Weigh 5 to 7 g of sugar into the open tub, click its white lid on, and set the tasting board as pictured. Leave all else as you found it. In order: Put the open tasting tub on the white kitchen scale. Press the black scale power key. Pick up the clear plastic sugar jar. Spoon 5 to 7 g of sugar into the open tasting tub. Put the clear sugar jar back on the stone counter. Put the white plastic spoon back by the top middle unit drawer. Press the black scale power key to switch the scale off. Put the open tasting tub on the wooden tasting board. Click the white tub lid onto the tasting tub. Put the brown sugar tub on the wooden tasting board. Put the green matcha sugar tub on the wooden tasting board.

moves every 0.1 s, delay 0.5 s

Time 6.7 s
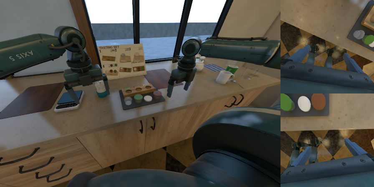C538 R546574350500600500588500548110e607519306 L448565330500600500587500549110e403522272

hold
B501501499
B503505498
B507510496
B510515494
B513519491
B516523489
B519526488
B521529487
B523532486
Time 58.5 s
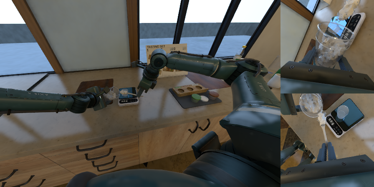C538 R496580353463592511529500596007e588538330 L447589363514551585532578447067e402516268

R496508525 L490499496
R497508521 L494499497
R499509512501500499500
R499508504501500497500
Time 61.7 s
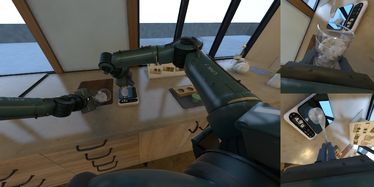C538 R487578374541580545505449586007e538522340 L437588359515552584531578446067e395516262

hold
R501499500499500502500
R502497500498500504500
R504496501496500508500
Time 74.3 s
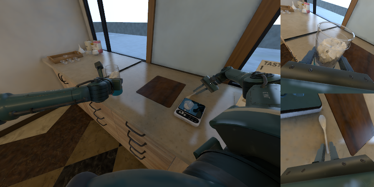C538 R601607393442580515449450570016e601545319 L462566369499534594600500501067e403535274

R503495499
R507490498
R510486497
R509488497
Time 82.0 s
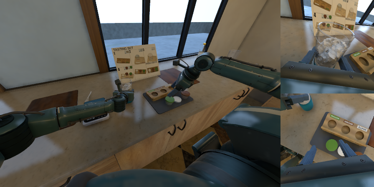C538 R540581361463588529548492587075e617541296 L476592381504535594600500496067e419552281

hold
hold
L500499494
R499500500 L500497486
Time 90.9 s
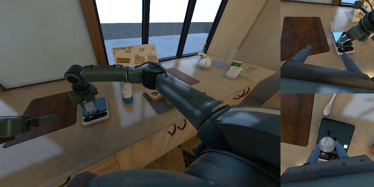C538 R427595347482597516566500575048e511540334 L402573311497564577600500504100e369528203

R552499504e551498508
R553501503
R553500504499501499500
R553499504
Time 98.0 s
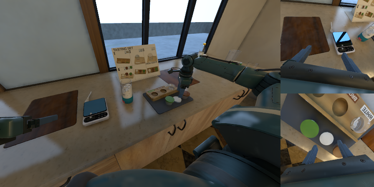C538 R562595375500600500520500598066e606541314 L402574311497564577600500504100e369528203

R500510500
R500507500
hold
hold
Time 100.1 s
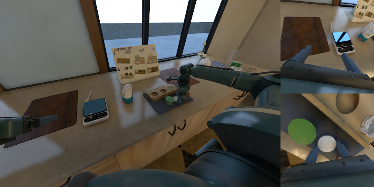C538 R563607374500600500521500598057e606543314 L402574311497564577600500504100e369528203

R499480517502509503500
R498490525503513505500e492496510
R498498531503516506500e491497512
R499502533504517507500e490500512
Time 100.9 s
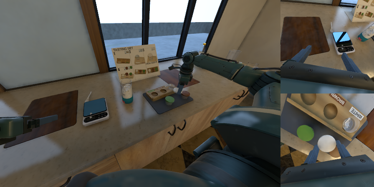C538 R562593383494600504536499593057e602541318 L401575312497564577600500504100e369529203

R500501514502507503500
R500500506
hold
hold
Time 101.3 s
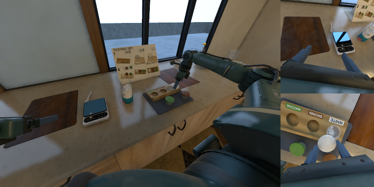C538 R562593396486599510556499583057e598541322 L402574311497564577600500504100e369528203

R500500500
hold
hold
R499504500500501500500
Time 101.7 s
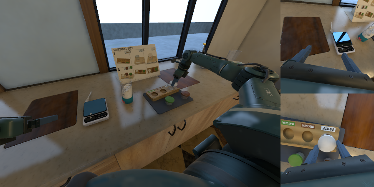C538 R561593403483597515566500575057e595541324 L401574311497564577600500504100e369528203

R499507500
R500508500
R500506501
R498504502
R497502502
R497501502498500497500
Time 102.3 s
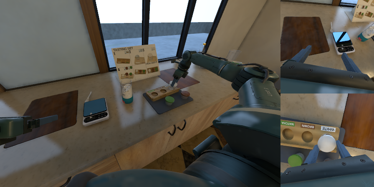C538 R561595403483597515567500574057e595542324 L402574311497564577600500504100e369528203

R498501502495500494500
R499502501493500491500
R500503501492500490500
R500502500493500492500
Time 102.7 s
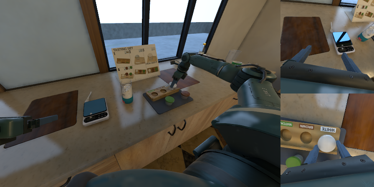C538 R561597403483597515567500574057e595542325 L402574311497564577600500504100e369528203

R500502500495500494500
R501502500497500497500
R501502499499500499500
hold
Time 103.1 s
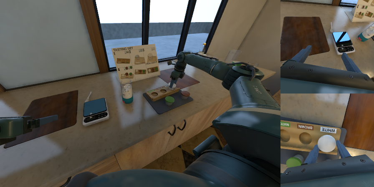C538 R560598404493600507567500575057e589542329 L401574311497564577600500504100e369528203

hold
hold
hold
R500501500
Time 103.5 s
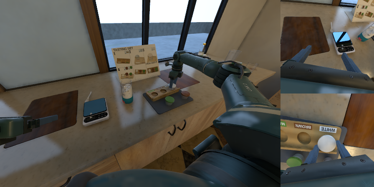C538 R560599404500600500567500575057e583542333 L402574311497564577600500504100e369528203

R500502500
R500503500
R500505500
R500508500
R500510500
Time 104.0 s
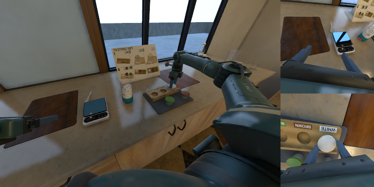C538 R560599404500600500567500575057e583542333 L402574311497564577600500504100e369528203

R500511500
R500511500
hold
hold
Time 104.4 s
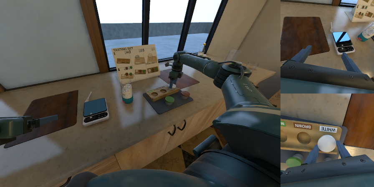C538 R560599404500600501567500575057e583542333 L402574312497564577600500504100e369529204

hold
hold
R501506500
R501503500
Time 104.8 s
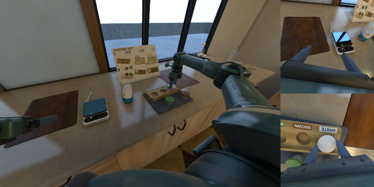C538 R560600404500600501567500574058e583543333 L402574312497564577600500504100e369529204

R501498499
R500493499
R500491500
R500493500
R500497500
hold
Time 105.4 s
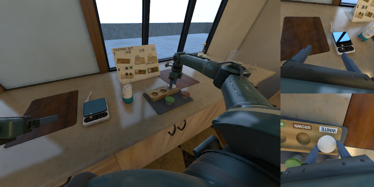C538 R560600404500600501567500575057e583543333 L402574312497564577600500504100e369529203

hold
hold
R500503500
R500506500
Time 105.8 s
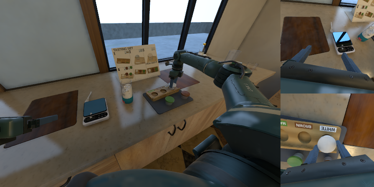C538 R560597404500600500566500575057e583542333 L402574311497564577600500504100e369528203

R500507500
R500506500500500500515
R500504500
hold
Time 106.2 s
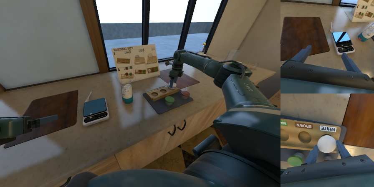C538 R560597404500600500567500575057e583542333 L402574311497564577600500504100e369528203

hold
hold
hold
R500491500
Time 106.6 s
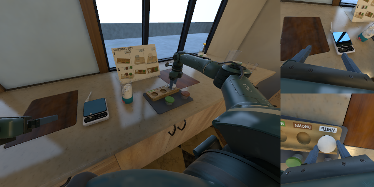C538 R560600404500600500567500575060e583542333 L402574311497564577600500504100e369528203

R502483498501500501504
R508483490503498504500
R516488480505496507500
R521494472507494510500
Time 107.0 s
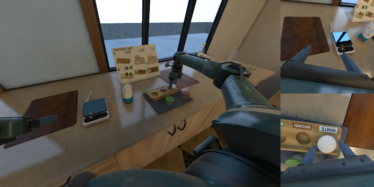C538 R560600404500600500567500575072e583543333 L402574311497564577600500504100e369528203

R524499468508493512500
R524500468509493513500
R521500471508494512500
R515500479505495508500
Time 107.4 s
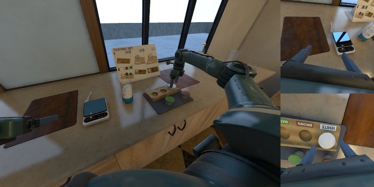C538 R563594401496600503565500576076e593541327 L402575311497564577600500504100e369528203

R509500487503497505500
R504501494
R502500498
R501500500
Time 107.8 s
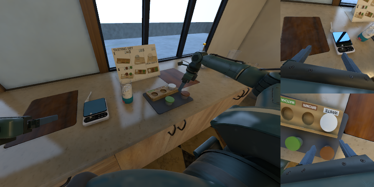C538 R573593387478596515557500582076e611541306 L401574311497564577600500504100e369529203

R500500500500500500500
hold
hold
hold
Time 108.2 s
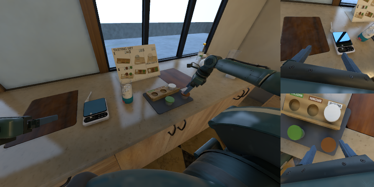C538 R576593382472594519554500584076e614540301 L401574311497564577600500504100e369529203

R500506501
R500512502
R500516502
R500517501500499500500
R500514500
R500509500
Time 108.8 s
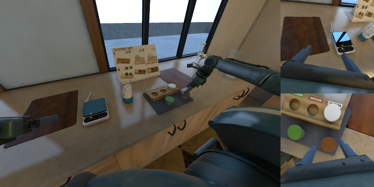C538 R576593382472594519554500584076e614540301 L402574311497564577600500504100e369528203

R500505500
hold
hold
R500500500500500500460
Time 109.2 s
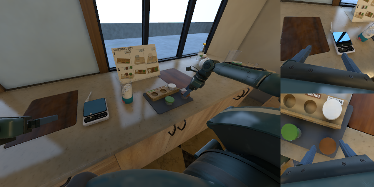C538 R576600383472594518554500584076e614540302 L402574311497564577600500504100e369528203

R500500500500500500460
R500500500500500500460
R500500500500500500460
R500500500500500500460
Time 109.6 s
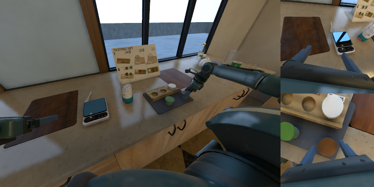C538 R576602383472594518554500584076e614540302 L402574311497564577600500504100e369528203

R500500500500500500490
R500500500500500500490
R500500500500500500490
hold
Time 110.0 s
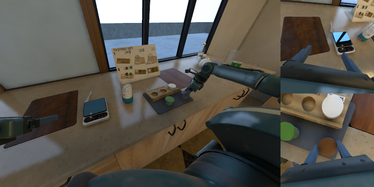C538 R576602383472594518554500584058e614540302 L402574311497564577600500504100e369528203

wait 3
R500493500
R500485500
R497475501500501500500
R492469504
R479475508500503500500
R466487513500505500500
R456495516500506500500
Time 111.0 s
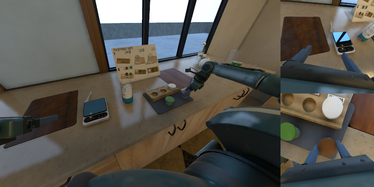C538 R576600383472594519554500584057e614540302 L401574311497564577600500504100e369528203

R452498518500506500500
R450499518501506500500e477499529 Le500500499
R453501517501506501500
R465507513501504500500
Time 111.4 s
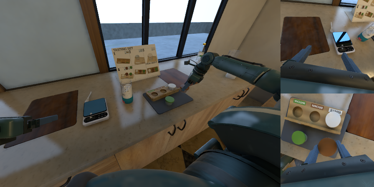C538 R568589386472594520557500582057e611540307 L401574311497564577600500504100e369528203

R479516507500503500500
R492512503
hold
hold
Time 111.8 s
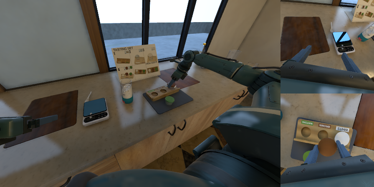C538 R549588393474594522564500577057e604541316 L401574311497564577600500504100e369528203

hold
R500500500
hold
hold
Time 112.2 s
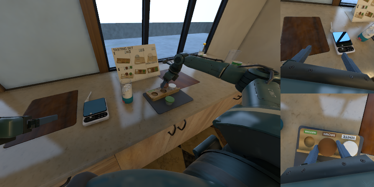C538 R541593396475594523567500574057e598541322 L402574311497564577600500504100e369528203

R500503500
R500507499
R499510499
R500512499
R500512499
R500509500
R500506500
